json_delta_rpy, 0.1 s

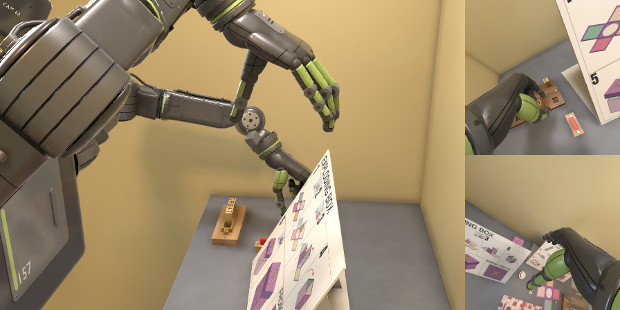R 419 81 1259, 0 0 -100, 100 0 0, 96, tips 15 -12 123, 21 106 124, 4 106 125, -13 107 122, -28 104 102. L 399 547 881, 0 -23 -97, -100 -4 1, 14, tips 15 -26 124, 15 -68 125, 6 -43 74, -10 -40 66, -22 -39 59. Base. Camera 494 -648 1504, -17 91 -38, 98 18 -2

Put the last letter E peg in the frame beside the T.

{"left": {"position": {"x": 20.3, "y": -4.5, "z": -0.8}, "rotation": {"roll": -1.3, "pitch": 0.0, "yaw": 0.0}, "grip": 0.14}}
